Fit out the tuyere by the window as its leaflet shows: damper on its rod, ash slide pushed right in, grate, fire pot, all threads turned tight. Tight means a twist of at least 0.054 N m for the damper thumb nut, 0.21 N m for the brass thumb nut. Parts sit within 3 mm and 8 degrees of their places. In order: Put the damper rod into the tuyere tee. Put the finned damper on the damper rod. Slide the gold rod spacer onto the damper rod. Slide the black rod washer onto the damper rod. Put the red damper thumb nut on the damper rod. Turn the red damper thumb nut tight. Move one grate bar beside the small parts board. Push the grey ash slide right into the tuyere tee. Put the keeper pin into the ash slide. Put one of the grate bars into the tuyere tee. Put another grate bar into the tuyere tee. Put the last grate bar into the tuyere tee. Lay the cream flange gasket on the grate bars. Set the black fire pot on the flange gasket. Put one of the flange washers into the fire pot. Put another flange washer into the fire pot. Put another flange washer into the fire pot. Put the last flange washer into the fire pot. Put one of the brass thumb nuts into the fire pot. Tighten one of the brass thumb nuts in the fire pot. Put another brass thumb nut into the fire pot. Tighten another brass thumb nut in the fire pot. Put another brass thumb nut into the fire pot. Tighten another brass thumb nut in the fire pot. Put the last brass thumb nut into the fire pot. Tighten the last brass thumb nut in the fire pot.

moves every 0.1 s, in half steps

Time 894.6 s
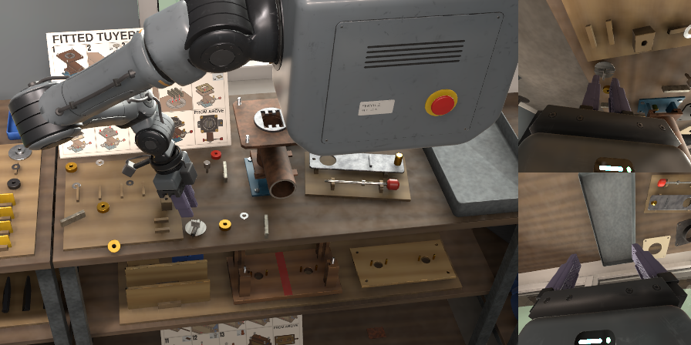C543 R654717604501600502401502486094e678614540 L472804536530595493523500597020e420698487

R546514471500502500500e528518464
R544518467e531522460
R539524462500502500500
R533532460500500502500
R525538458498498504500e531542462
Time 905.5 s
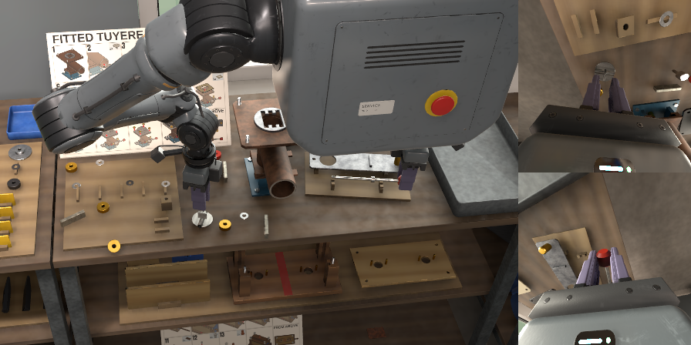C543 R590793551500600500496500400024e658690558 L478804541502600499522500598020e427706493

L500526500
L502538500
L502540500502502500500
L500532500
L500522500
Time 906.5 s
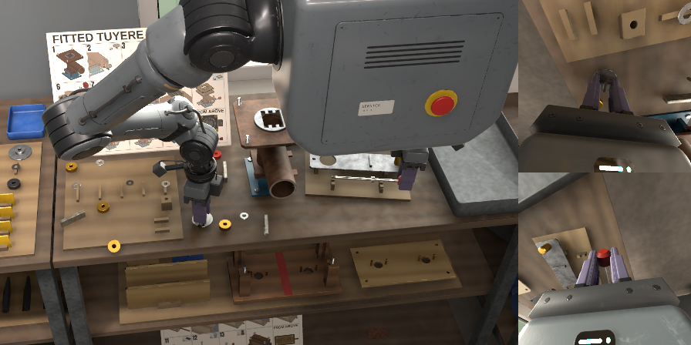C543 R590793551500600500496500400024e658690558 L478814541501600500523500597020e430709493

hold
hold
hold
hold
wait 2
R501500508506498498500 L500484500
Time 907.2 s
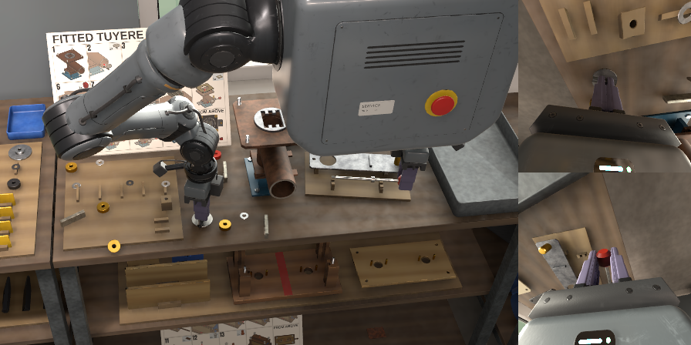C543 R590793551500600500496500400024e658690558 L478815541501600500523500597003e430709493

R503500522512496497500 L502470502500500496500
R503504550520494495500e493494510 L509470515503504488500
R507506579530490494500e495490510 L522476528503510478500
R508506593534490494500e497492508 L530484536504514470500
R504508590534488494500e495494508 L532492538506514468500
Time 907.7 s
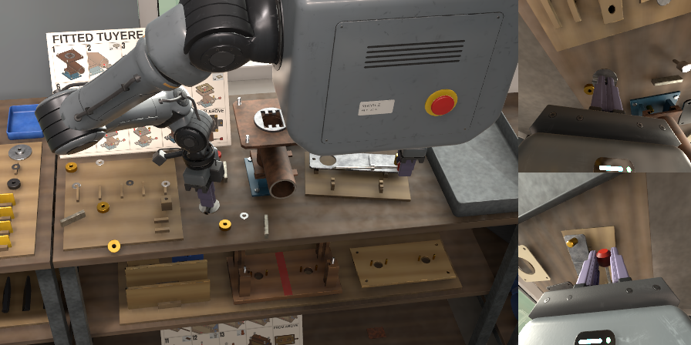C543 R592794567504597522503522402024e657689560 L483808547516599502529494596003e427706494

R493510578534488494500e485500509 L528498534506514468500
R482512561536488494500e473502516 L526498532506512472500
R469518544536488494500 L519498523503508480500
R458520527534488494500 L511500513503506488500
R447522515534488494500 L506500504500504494500
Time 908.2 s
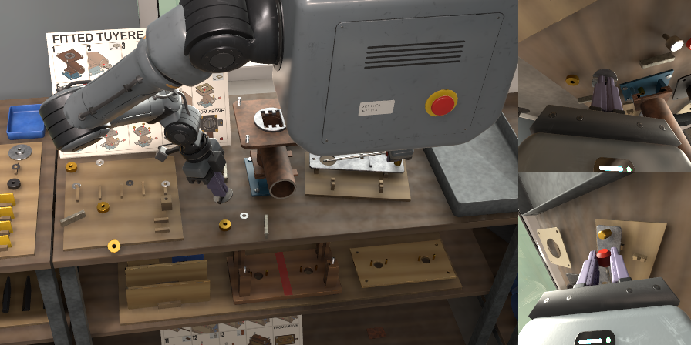C543 R587799582506585553517551416024e647691566 L489807554538593503535483592003e429707496

R439524506532490494500 L500500500500500498500
R432522502526492496500
R428522495520492497500
R428520491512496497500
R433516490504498498500
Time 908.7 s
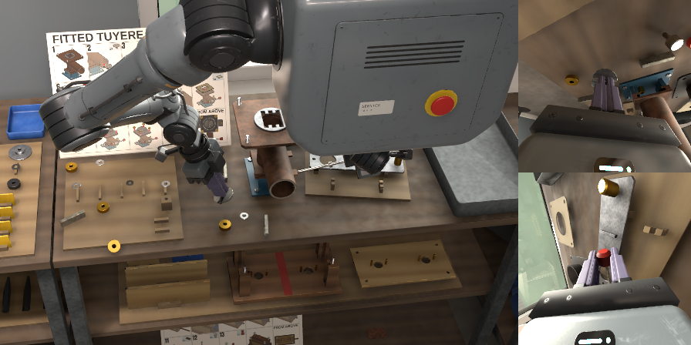C543 R568805583506570571525568431024e622700568 L489807554538592503535483592003e429707496

R448512491
R466506496
R484502499
hold
R500500500
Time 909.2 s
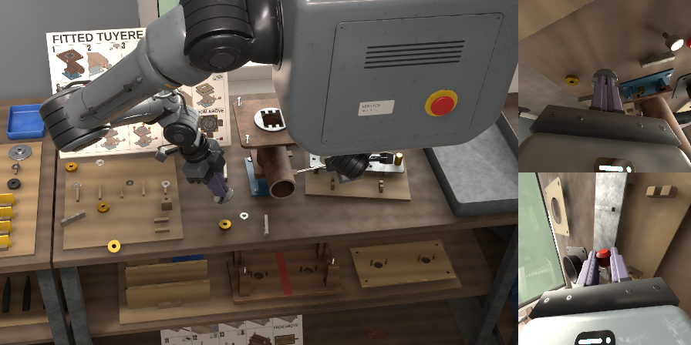C543 R560807582506570571526568431024e617705565 L489807554538592503535483592003e429707496

hold
hold
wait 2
R490502499504500502500
R480502499508498503500
R476502498508498501500
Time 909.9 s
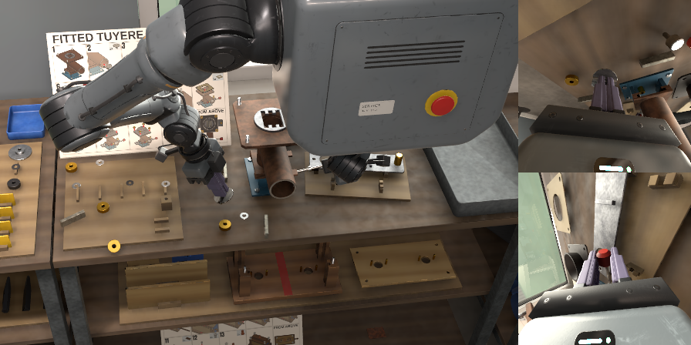C543 R557807582504567574525571434024e614705565 L489808554538592503535483592003e429707496

R478500501506498500500
R482500501
R486500503
R486500503
R488500501
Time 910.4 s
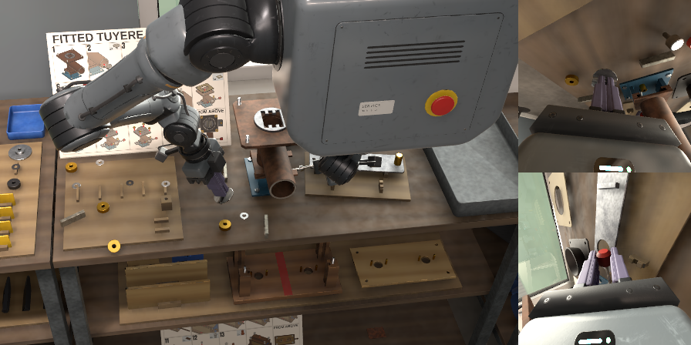C543 R552807583504566575526572435024e609706564 L489807554538592503535483592003e429707496

hold
hold
hold
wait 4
R500498500504500500500
R500498502510500501500
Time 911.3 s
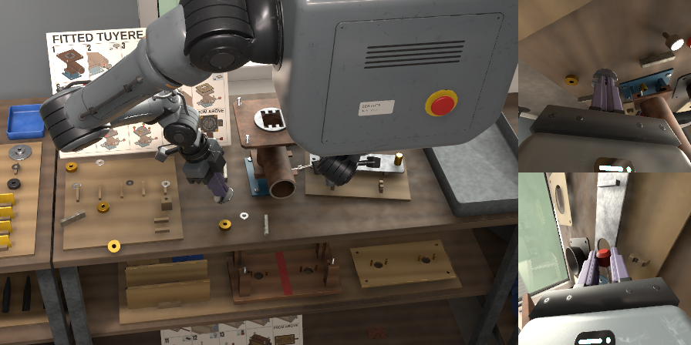C543 R552807583504564576526573437024e608706564 L489807554538592503535483592003e429707496

R498498502510502501500
R494498502506502500500
R492500501
R488500501
R488500501
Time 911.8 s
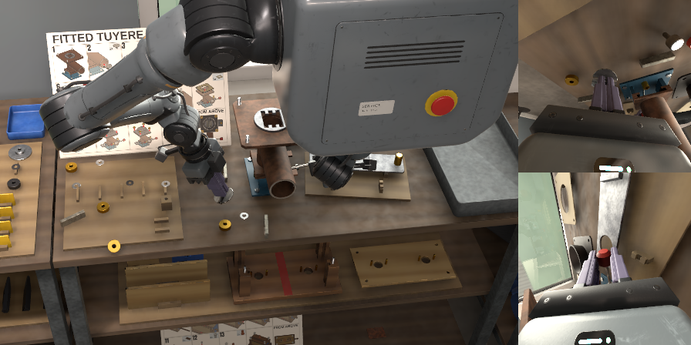C543 R550807583505561579525576440024e605707563 L489807554538592503535483592003e429707496

R490500501
hold
R498498500
hold
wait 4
R500496502502498498500
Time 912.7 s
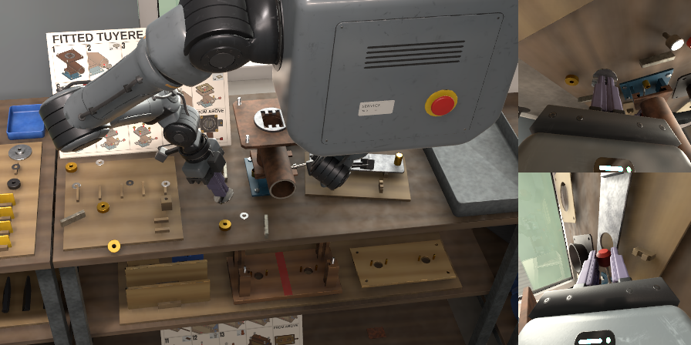C543 R549807583504561579525576440024e604707563 L489807554538592503535483592003e429707496

R502492506504498494500
R498492506504500494500
R494496502504502498500
R492498499
R490500499502502500500
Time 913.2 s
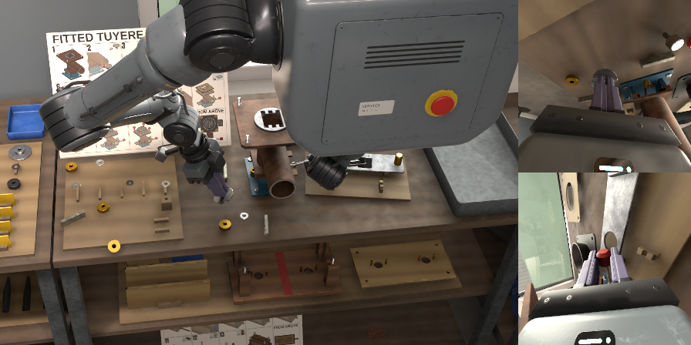C543 R548805584506558581528577442024e603708562 L489808554538592503535483592003e429707496

R490500497504500500500
R490500495504500502500
R492500497
R494500500
hold
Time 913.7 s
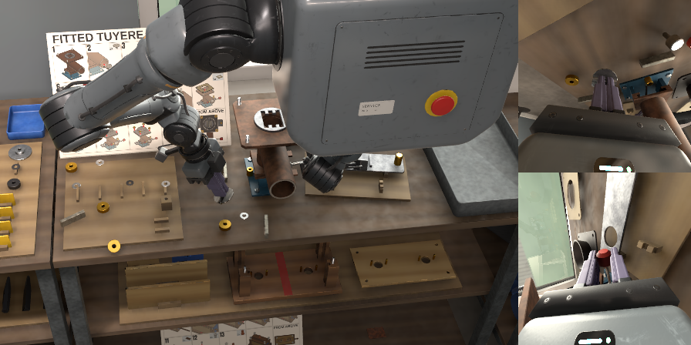C543 R546805584506557582527578444024e600709561 L489807554538592503535483592003e429707496

hold
hold
hold
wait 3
R514496501 L504492498502496496500
R534490504 L510480495505490492500
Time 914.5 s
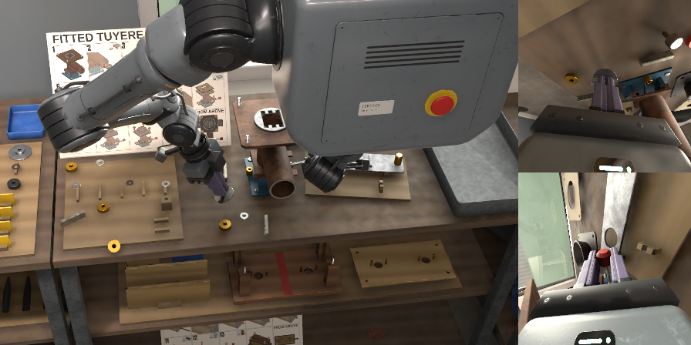C543 R548805584506557582527578444024e601708561 L489806553540592504533481593003e428707496

R560484508 L519464491507482488500
R576480509 L523452491509476485500
R572482509 L527446488511472481500
R562484508 L527444488513470479500
R554484506 L523442487513470481500
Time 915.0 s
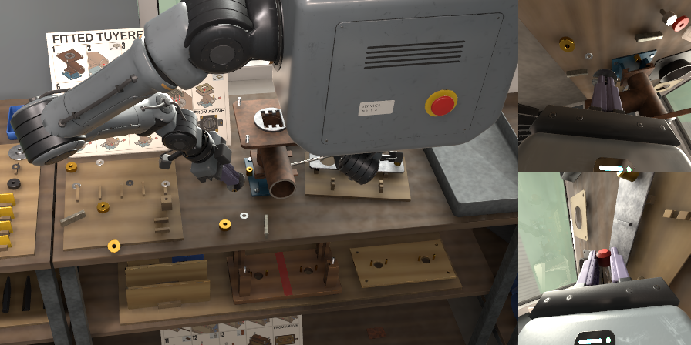C543 R566800585506557582527578444024e613700569 L496792550551583524505469595003e422701481

R550482503 L523442487513472481500
R542472495494502502500 L525442488513472479500
R533462484488502503500 L525442490513470479500
R524446469482500503500 L525444490513470481500
R515432457476500504500 L523448487513470481500
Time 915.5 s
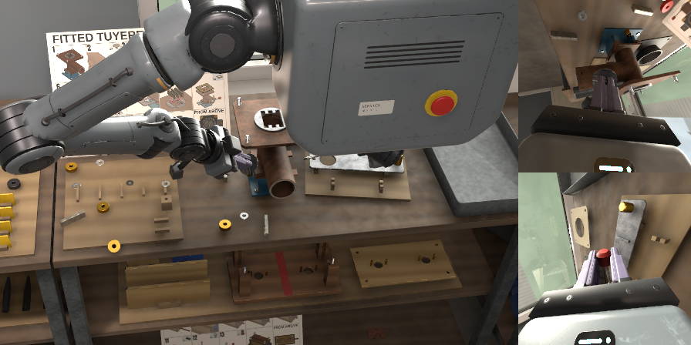C543 R575789580505566575525572435024e626691573 L503776547555568548472460588003e417693468

R507432448469502508500 L523452485511472481500
R502444440465502508500 L523460487511472481500
R500466444467502508500 L521470489513472483500
R499492448471502508500 L519478487511474483500
R499516448471500508500 L517482489511474483500
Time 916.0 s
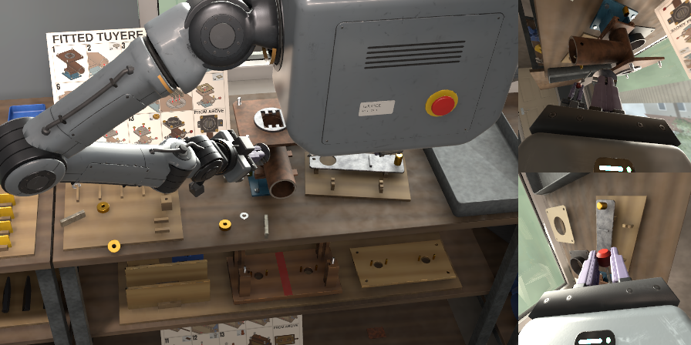C543 R576779565500586551519550416024e657698553 L508767543550553568444460572003e420692457

R498538446469500508500e537558394 L517488489513472483500
R498550444469502508500e514556403 L521496485513472483500e543534459
R489552449472502506500e498554414 L521502485513472483500
R483542459480500505500e486544433 L519510487511470481500
R477520476490500503500e480530469 L519518483511470481500
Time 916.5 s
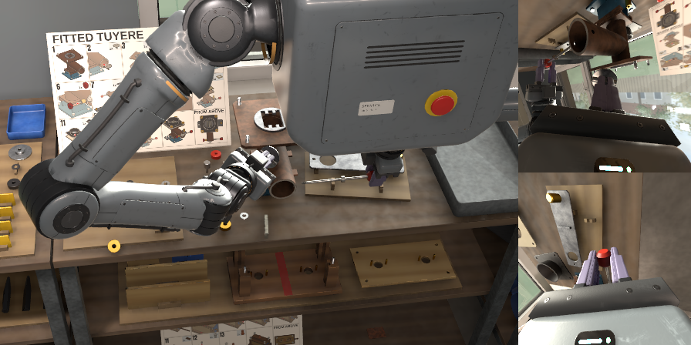C543 R573791552495595530516530406024e660713527 L513767540538538584422464552003e433702445

R480502493e483518491 L519526485513470481500
R490498499e490506497 L517530487513470481500
L519534485511472481500
L519536483511472481500
L517536485513470481500
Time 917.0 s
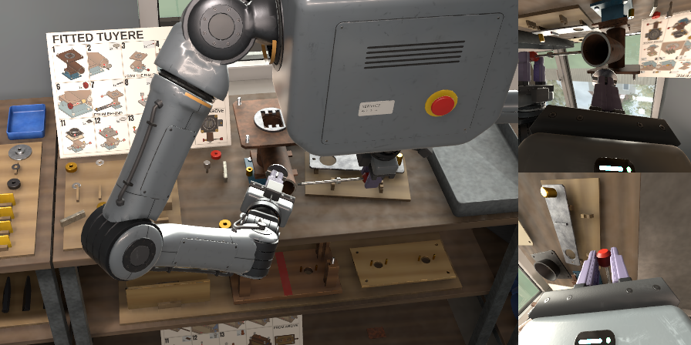C543 R571791551495596529516529406024e658715527 L518776535516520597405477520003e456713435

L517536485511470481500
L517538485511470481500
L515538485511470481500
L515534489511472483500
L512532495511474485500
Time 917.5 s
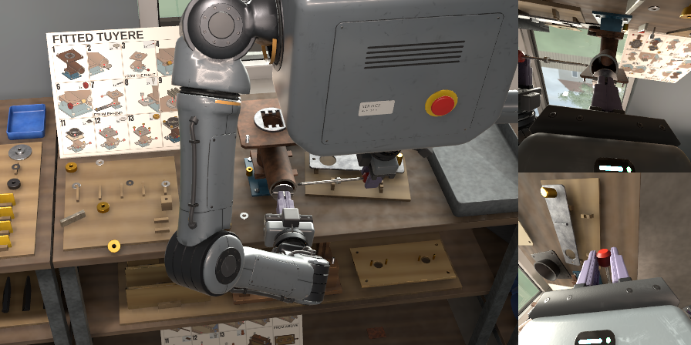C543 R571791551495596529516529406024e658715527 L522787531491508599401495491003e486720433

L508524507507482486500
L503512518503490492500
L495504520
hold
hold
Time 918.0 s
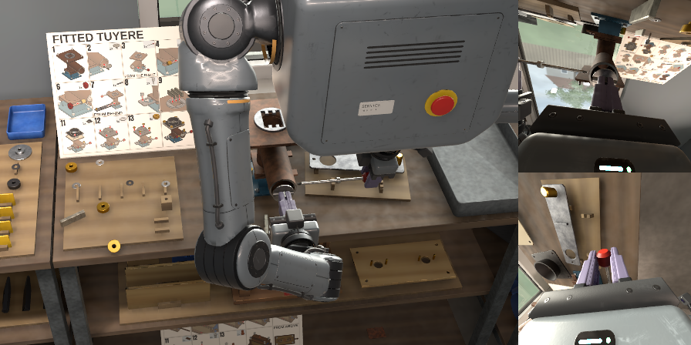C543 R571791552495596529516529406024e658715527 L523789534484507599401500484003e497722437

hold
hold
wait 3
R498500500 L502502504
R494500500500500498500 L501502508
R492500499 L501500512
